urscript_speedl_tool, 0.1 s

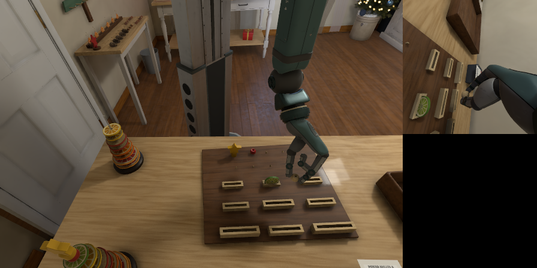R 203 447 277, -37 81 -46, 77 0 -63, 6, tips 15 32 125, 15 62 126, 7 44 66. Base. Camera 564, -5 71 70, 100 7 0

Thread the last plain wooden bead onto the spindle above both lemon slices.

speedl(in_tool([-0.113, -0.239, -0.022, 0.19, -0.08, 0.29]), a=5)
rq_move(255)
set_thumb([0.000, 0.000, 0.000])
set_index([0.000, 0.000, 0.000])
set_middle([0.000, 0.000, 0.000])
set_base([0.000, 0.000, 0.00])
